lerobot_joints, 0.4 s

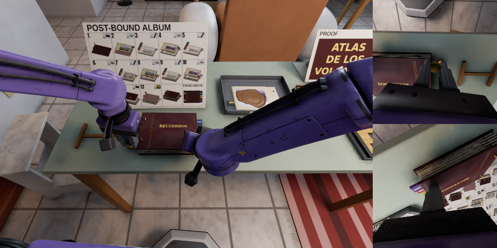R joints 144 7 46 133 46 44 -44, 422 9 62, 59 27 -76, -2 95 32, 0. L joints 162 20 18 128 -20 -53 46, 391 194 80, 0 0 -100, 9 100 0, 22. Torso joints 657. Base. Head 4 53. Camera 123 5 545, 60 4 -80, 7 -100 0
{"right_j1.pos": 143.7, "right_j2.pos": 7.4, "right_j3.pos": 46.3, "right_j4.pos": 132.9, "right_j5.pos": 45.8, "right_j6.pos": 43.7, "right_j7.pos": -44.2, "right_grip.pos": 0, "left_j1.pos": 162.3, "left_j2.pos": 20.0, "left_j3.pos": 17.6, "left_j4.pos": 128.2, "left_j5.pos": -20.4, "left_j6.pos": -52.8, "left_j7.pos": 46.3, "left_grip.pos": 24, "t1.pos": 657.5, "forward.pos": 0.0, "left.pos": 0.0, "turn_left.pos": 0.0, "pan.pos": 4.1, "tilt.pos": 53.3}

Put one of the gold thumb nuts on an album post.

{"right_j1.pos": 143.3, "right_j2.pos": 7.3, "right_j3.pos": 46.1, "right_j4.pos": 132.7, "right_j5.pos": 45.7, "right_j6.pos": 43.4, "right_j7.pos": -44.2, "right_grip.pos": 0, "left_j1.pos": 163.2, "left_j2.pos": 3.4, "left_j3.pos": 13.4, "left_j4.pos": 123.7, "left_j5.pos": 2.0, "left_j6.pos": -48.0, "left_j7.pos": 84.9, "left_grip.pos": 14, "t1.pos": 657.3, "forward.pos": 0.0, "left.pos": 0.0, "turn_left.pos": 0.0, "pan.pos": 4.1, "tilt.pos": 53.2}
